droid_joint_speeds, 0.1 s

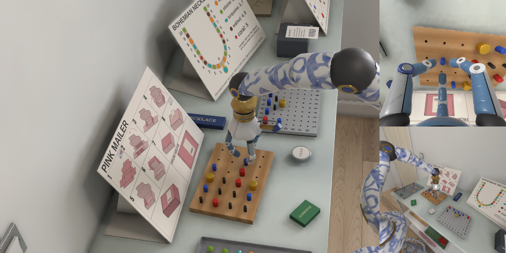R joints -10 41 -44 98 33 54 -89, 510 -178 883, 0 -1 -100, 74 67 -1, 31, tips 0 -23 146, 20 11 146, -21 11 147. Torso joints 497. Camera 641 924 2017, 1 -74 -67, -99 7 -10

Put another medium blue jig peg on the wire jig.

[0.02, 0.02, 0.02, 0.00, 0.01, -0.02, -0.01, 0.78, 0.000, 0.000, 0.000, 0.000, 0.000, 0.000, 0.000, 0.000, 0.000, 0.000]
